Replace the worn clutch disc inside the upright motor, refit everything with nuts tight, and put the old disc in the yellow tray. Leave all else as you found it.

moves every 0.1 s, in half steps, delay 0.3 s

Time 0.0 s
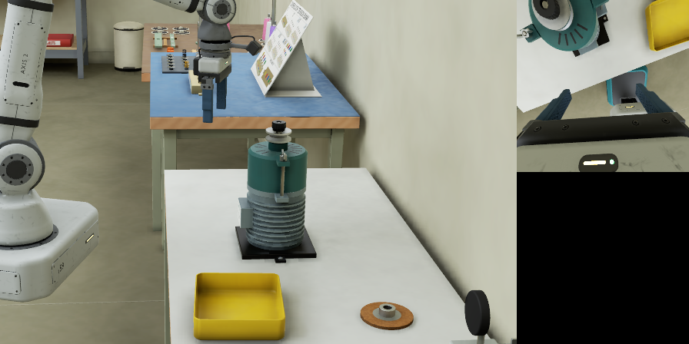C518 R480621704500600500481500402110e397538671

hold
R500486500
R500464500
R500448500
R500444500
R500458500
R500480500
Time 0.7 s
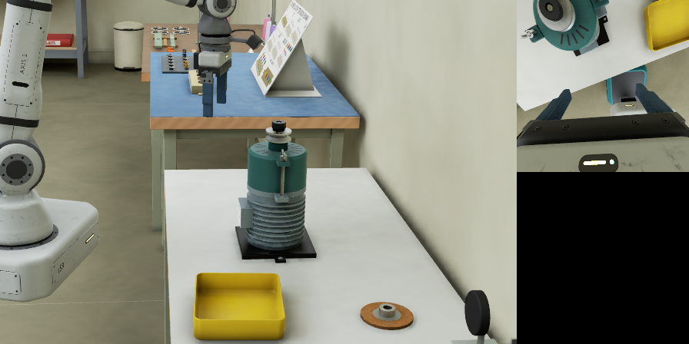C518 R480616704500600500481500402110e396537670

hold
R500500500
hold
B500500494
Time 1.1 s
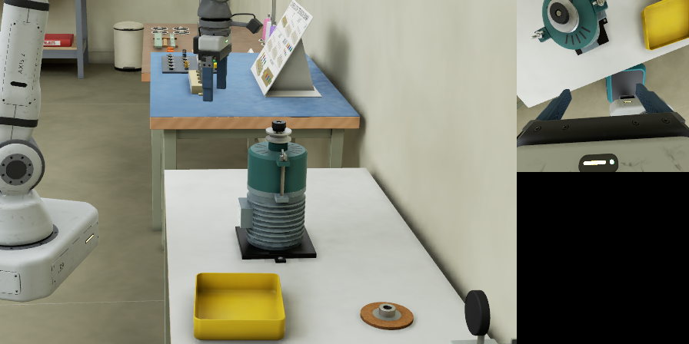C518 R480609704500600500481500402110e395537670

B500500479
B500500460
R501500498 B500500446
R501500496 B499500447
B500500461
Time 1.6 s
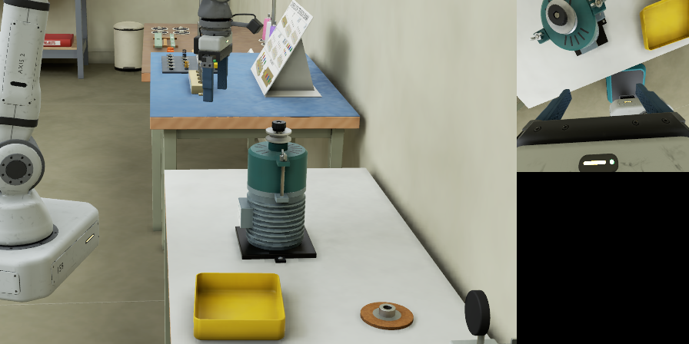C518 R481609703500600500479500402110e395537670

R500500500 B504499484
R499500504 B513499509
B524500535
R504502501 B532501560
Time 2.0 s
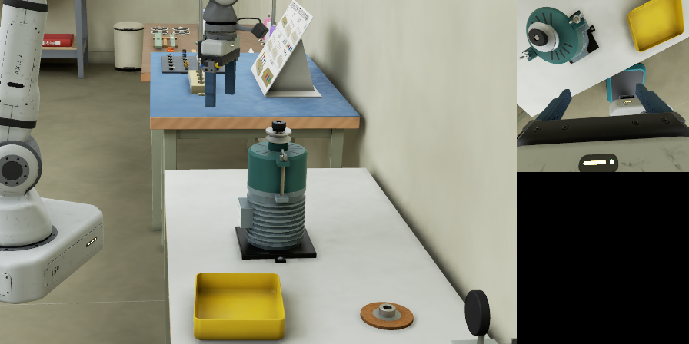C518 R484609692500600500470500404110e395537667

R501500502 B537502579
R499500504 B537503584
R499500502 B533503580
B524504565
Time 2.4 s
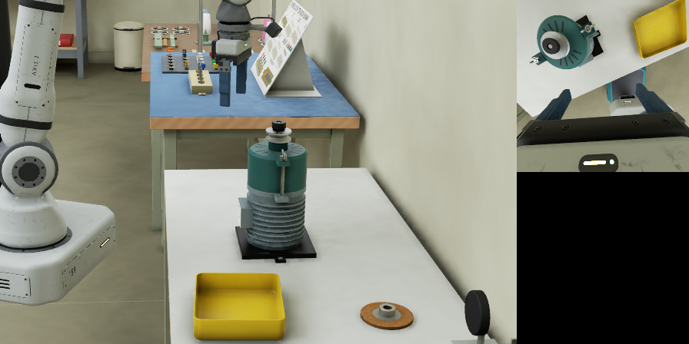C518 R491609697500600500477500403110e403537666

B512505541
hold
R499498498
hold
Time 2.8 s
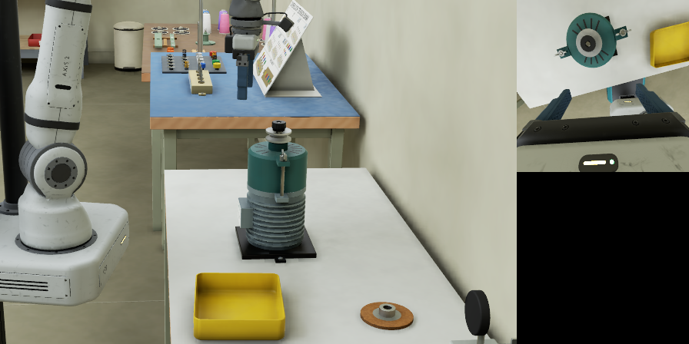C518 R496609713500600500493500400110e416537667

hold
hold
hold
R512504501500536500460 B500500500
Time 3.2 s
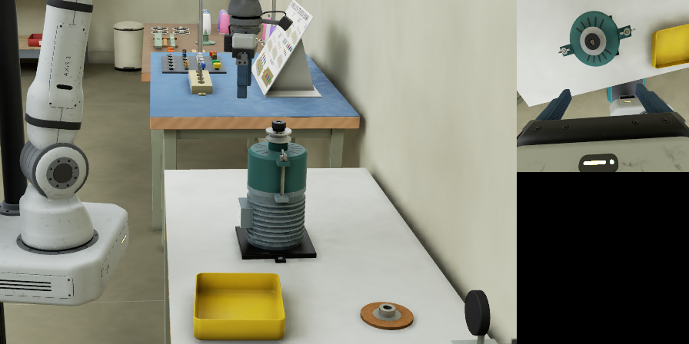C518 R496609713500600500494500400110e416537667

R525508501500572500460
R530512502502592501460
R527510501502596501460
R525508501500598500461
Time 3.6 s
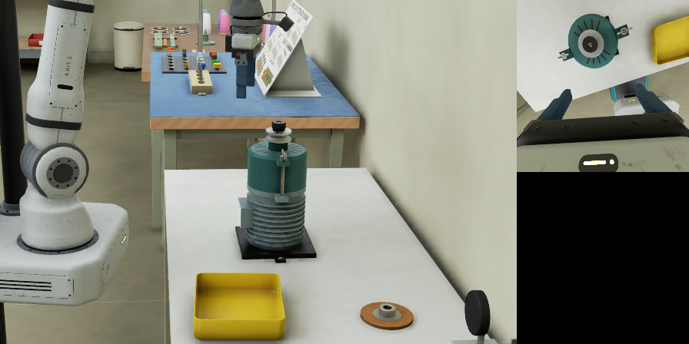C518 R499610713500600500470500405099e418538668

R527508501500598500500
R524508503500598500500
R522506502500598500500
R525508501500598500500
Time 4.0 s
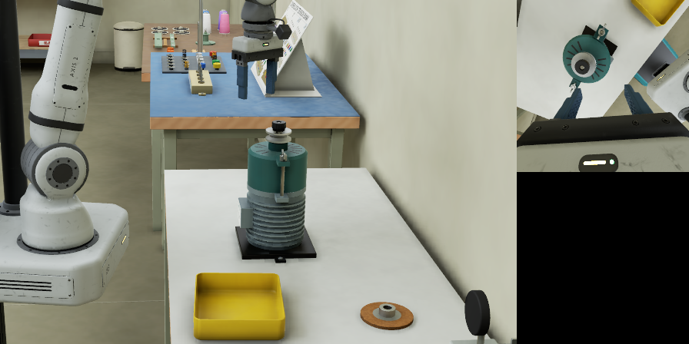C518 R504612713500600500416500446063e423539670

R525510501500598500500
R525508501500598500500
R526508503500596500500
R529510502500594500500
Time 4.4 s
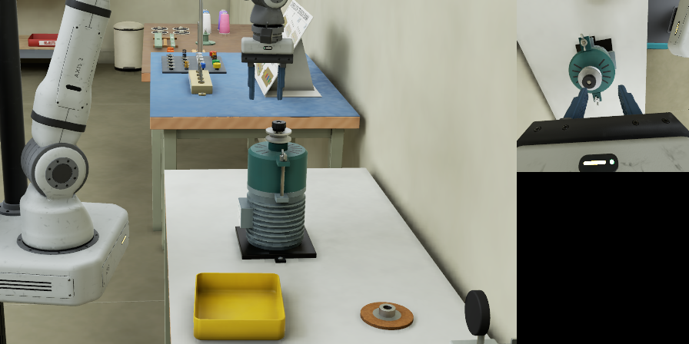C518 R509614714500600500401500513051e427540672

R527510501500586500500
R518506501500556500500
hold
hold
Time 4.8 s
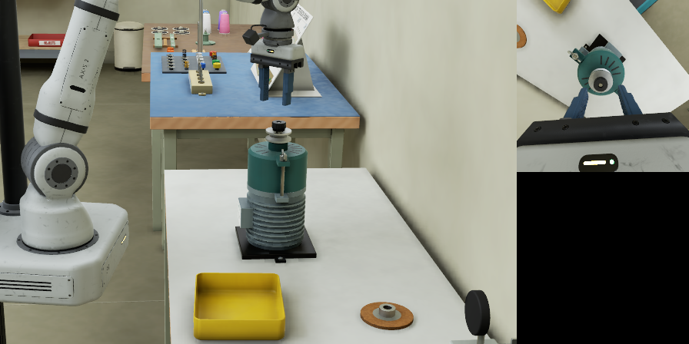C518 R514616714500600500430500572051e432541674

hold
hold
R499522502500500500496
R500542506
R500556506498498499500
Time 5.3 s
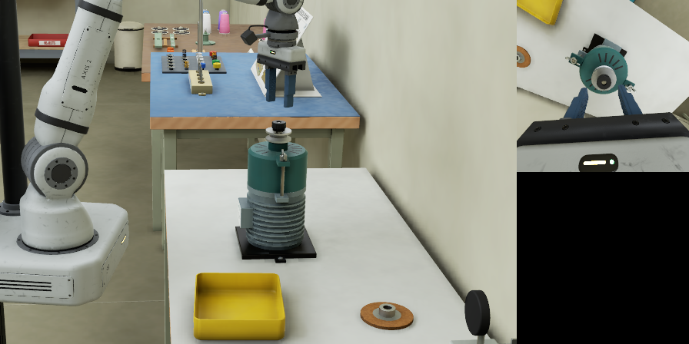C518 R515616714500600500437500578051e433542674

R501552502
R500540500500502500500
R500524500500504500474
R498510499
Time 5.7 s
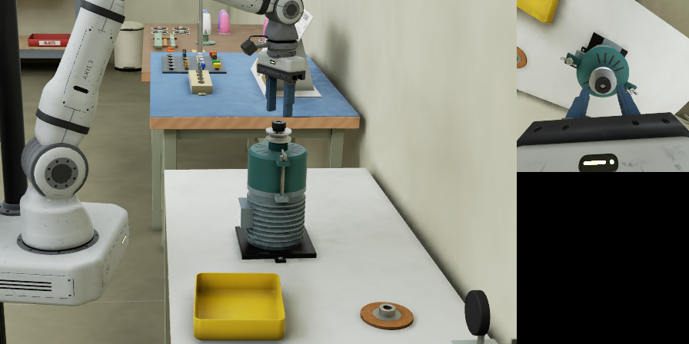C518 R515623715500600500437500578047e434542675

R500502500501498498500
R500500500
hold
R500500500500498500500
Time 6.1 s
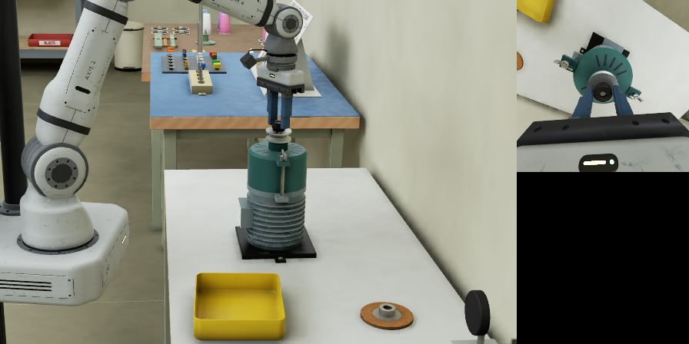C518 R515629715500600499438501579032e436543676

hold
hold
R500500500500454500500
R500500500500412500500
R500500500500392500500
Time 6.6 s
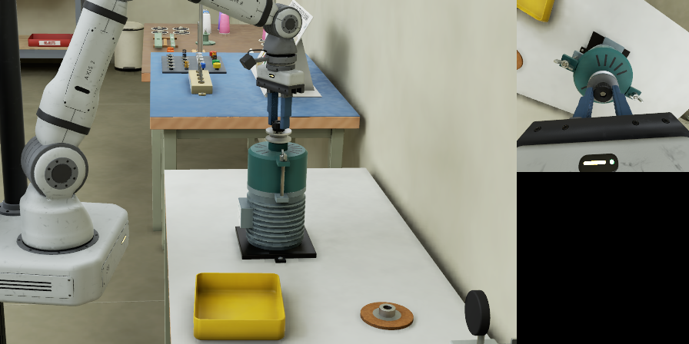C518 R515629715501600500438501578031e436543676

R500500500500390500500
R500500500498390499500
R500500500498390499500
R500500500498390499500
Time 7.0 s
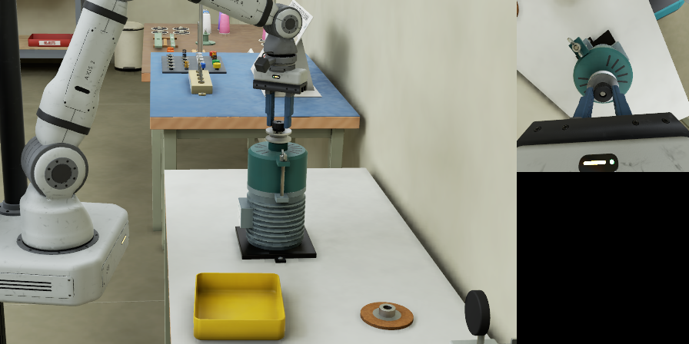C518 R516629715500600500405500531031e436543676

R500500500500390500500
R500500500498390499500
R498500499498392499500
R498500499500392500500
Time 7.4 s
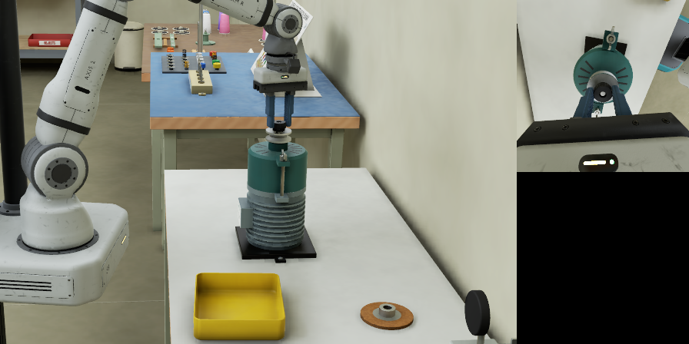C518 R516629715500600500411500454030e436543676

R498500499500392500500
R498500499498390499500
R498500499498390499500
R498500499498390499500
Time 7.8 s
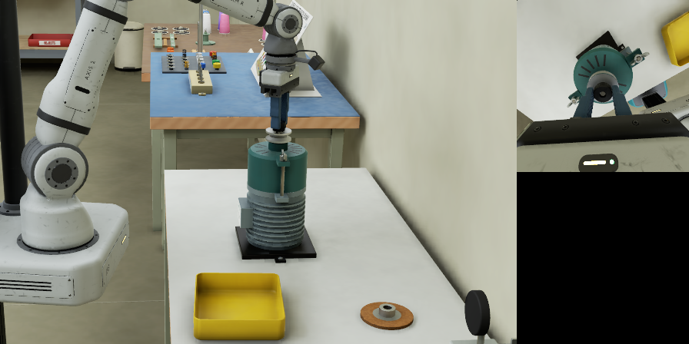C518 R516629715500600500468500405030e436543676

R498500499498392499500
R498500499498392499500
R498500499498390499500
R498500499498390499500
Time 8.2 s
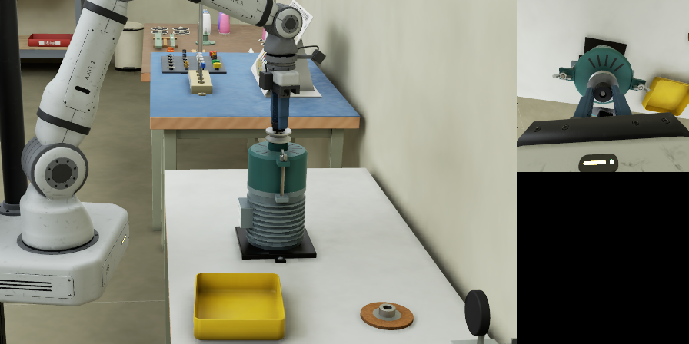C518 R516629715500600500545500410030e436543676

R498500499498392499500
R498500499498392499500
R498500499498390499500
R499500498499390498500
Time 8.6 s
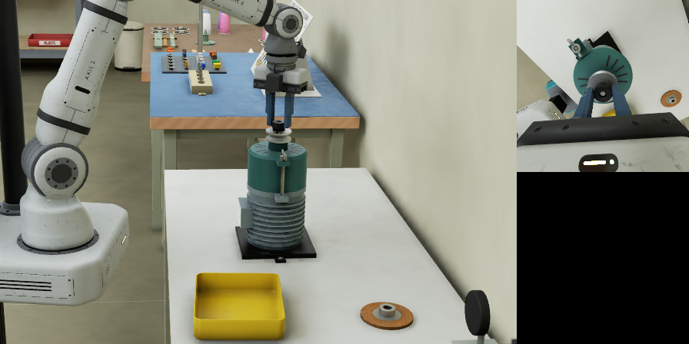C518 R516629715500600500597500477030e436543676

R501500498499390498500
R500500500498392499500
R500500500498392499500
R500500500501390498500
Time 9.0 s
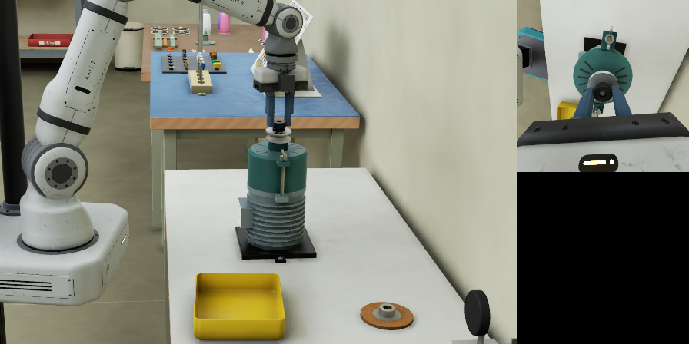C518 R516629715500600500590500543030e436543676

R500500500500390500500
R500500500500392500500
R500500500500398500510
R500500500500434500500
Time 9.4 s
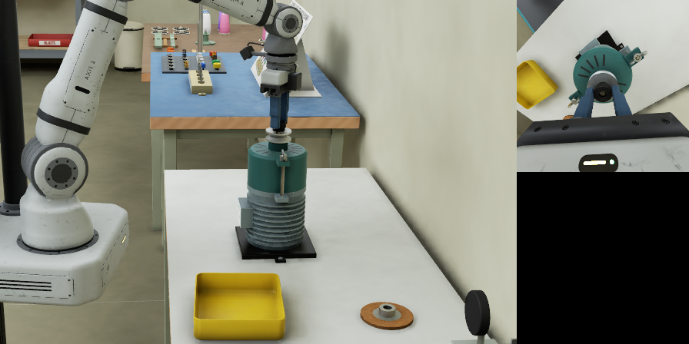C518 R515629715500600500534500594030e436543676

R500500500500474500500
hold
hold
hold
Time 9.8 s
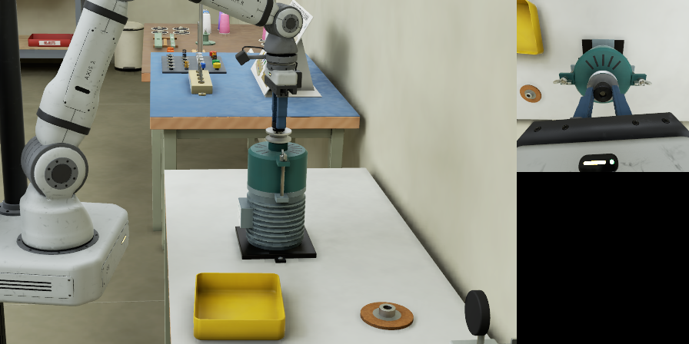C518 R515629715500600500477500597035e436543676

R500498500500508500500
R500498500500546500500
R500500500500588500500
R500500500500612500500
R500500500500616500500
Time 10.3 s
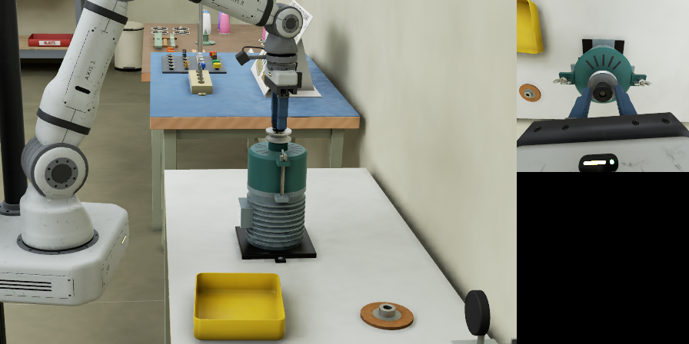C518 R516629715500600500478500598040e436543676

R500500500500616500500
R498500499500616500500
R498500499500616500500
R500498500500616500500
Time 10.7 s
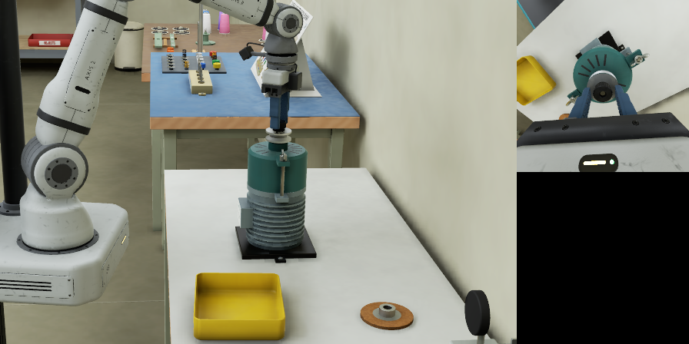C518 R516629715500600500547500588040e436543676

R500498500500616500500
R500500500500618500500
R500500500500618500500
R500500500500616500500
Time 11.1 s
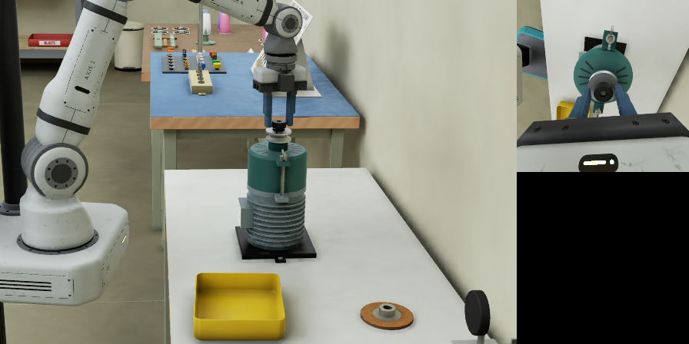C518 R515629715500600500599500515040e436543676

R500500500500616500500
R500500500500616500500
R500500500500616500500
R500500500502616501500
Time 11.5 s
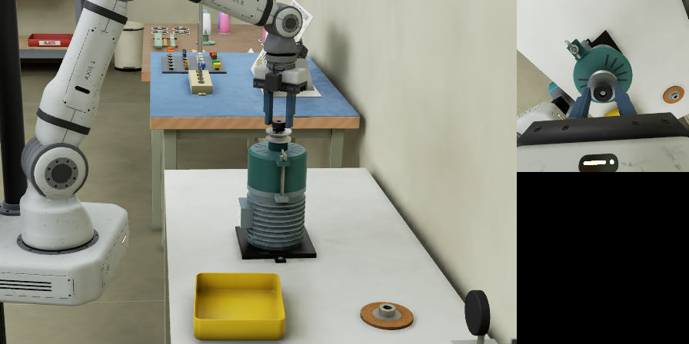C518 R515629715500600500577500437040e436543676

R500500500502616499500
R500498500500616500500
R500498500500618500500
R500500500500618500500
